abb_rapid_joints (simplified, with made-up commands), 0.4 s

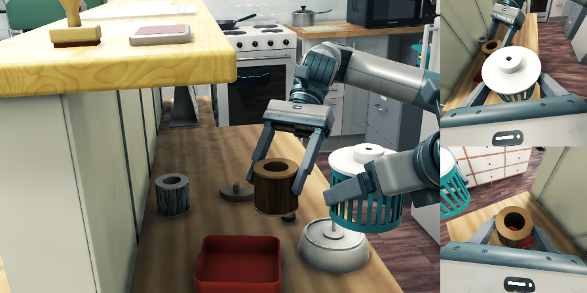R joints 104 43 -87 118 -94 51 26, 616 -28 194, 41 63 -66, 83 -55 0, 84. L joints 64 37 -19 131 -82 91 11, 489 102 237, 24 -77 -59, -95 -31 0, 106. Torso joints 608. Camera 694 722 562, 2 -93 -36, -100 -1 -5
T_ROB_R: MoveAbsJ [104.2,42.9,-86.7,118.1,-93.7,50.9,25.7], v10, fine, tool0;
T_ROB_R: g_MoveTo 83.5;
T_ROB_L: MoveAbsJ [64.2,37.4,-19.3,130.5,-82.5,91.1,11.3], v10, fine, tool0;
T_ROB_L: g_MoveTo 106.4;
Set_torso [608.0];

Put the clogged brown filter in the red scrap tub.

T_ROB_R: MoveAbsJ [97.3,36.8,-91.5,110.5,-108.4,46.8,33.4], v300, fine, tool0;
T_ROB_R: g_MoveTo 78.7;
T_ROB_L: MoveAbsJ [64.1,37.4,-19.2,130.6,-82.4,91.0,11.4], v10, fine, tool0;
T_ROB_L: g_MoveTo 101.0;
